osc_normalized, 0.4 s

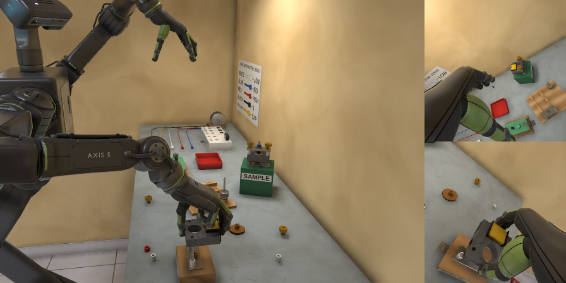R 405 -448 110, 2 2 -100, 99 -12 2, 72, tips 16 4 125, 23 91 125, 6 91 125, -10 43 56, -22 42 50. L 424 -46 454, 0 0 -100, -100 0 0, 96, tips 15 12 123, 21 -106 124, 4 -106 125, -13 -107 122, -28 -104 102. Base. Camera 234 -1060 530, 28 91 -32, 96 -29 2

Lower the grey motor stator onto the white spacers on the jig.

[0.002, 0.000, -0.118, -0.021, -0.001, -0.010, -0.18, 0.000, 0.000, 0.000, 0.000, 0.000, 0.000, 0.000, 0.000, 0.000, 0.000, 0.000, 0.000, 0.000, 0.000, 0.000, -0.002, 0.002, 0.001, 0.000, 0.000, 0.000, -1.00, 0.000, 0.000, 0.000, 0.000, 0.000, 0.000, 0.000, 0.000, 0.000, 0.000, 0.000, 0.000, 0.000, 0.000, 0.000, 0.000, 0.000, 0.000]
